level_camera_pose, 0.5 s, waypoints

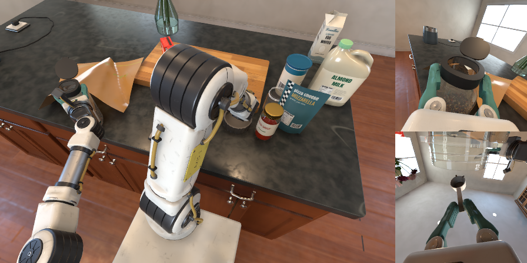R -38 391 474, -85 -11 51, -51 33 -79, 8. L -427 485 506, -58 2 81, 81 1 58, 72. Camera 663, 0 81 58, 100 0 0
R490598368415489551449533421008 L393621376442502581581501558072

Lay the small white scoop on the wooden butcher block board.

R492596369402508516502592461000 L394622377442502581581501558072
